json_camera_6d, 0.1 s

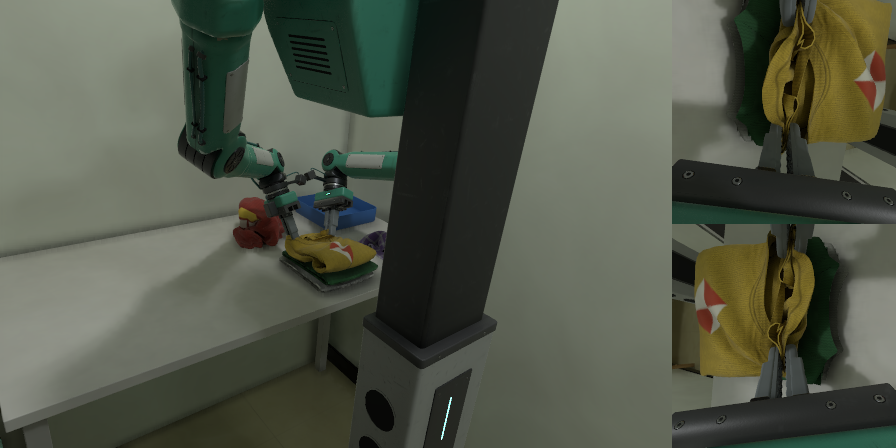R -17 23 1320, -10 95 -29, -75 12 65, 6. L -111 39 1250, 34 94 10, 52 -10 -85, 7. Base. Camera 603, 9 -92 -38
{"right": {"position": [-0.017, 0.023, 1.320], "rotation": [-0.649, -0.281, -0.707, -0.754, 0.118, 0.646], "gripper": 0.006}, "left": {"position": [-0.111, 0.039, 1.250], "rotation": [0.788, -0.336, 0.516, 0.516, -0.097, -0.851], "gripper": 0.007}, "base": [0.000, 0.000, 0.000]}

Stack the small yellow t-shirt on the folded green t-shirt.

{"right": {"position": [-0.016, 0.029, 1.320], "rotation": [-0.648, -0.278, -0.709, -0.756, 0.119, 0.644], "gripper": 0.004}, "left": {"position": [-0.111, 0.046, 1.251], "rotation": [0.789, -0.329, 0.519, 0.520, -0.093, -0.849], "gripper": 0.008}, "base": [0.000, 0.000, 0.000]}
